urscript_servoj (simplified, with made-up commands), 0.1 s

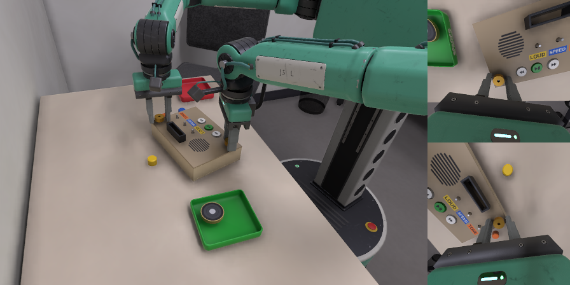R joints 90 37 -94 90 90 -86 159, 645 -191 65, 1 0 -100, 96 -28 0, 32. L joints 100 15 -105 97 98 -76 -123, 541 -19 64, 0 0 -100, -40 -91 0, 32. Torso joints 498. Base. Camera 902 397 506, -46 -62 -63, -83 56 6
right: servoj([1.5792, 0.6454, -1.6397, 1.5731, 1.5712, -1.4978, 2.7812])
right: rq_move(181)
left: servoj([1.7449, 0.2571, -1.8406, 1.7011, 1.7048, -1.3283, -2.1520])
left: rq_move(181)
set_torso([0.498])
set_base([0.000, 0.000, 0.0000])

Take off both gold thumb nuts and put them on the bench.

right: servoj([1.5792, 0.6474, -1.6421, 1.5792, 1.5648, -1.4958, 2.5591])
right: rq_move(255)
left: servoj([1.7548, 0.2519, -1.8540, 1.7004, 1.7150, -1.3176, -1.9345])
left: rq_move(255)
set_torso([0.499])
set_base([0.000, 0.000, 0.0004])
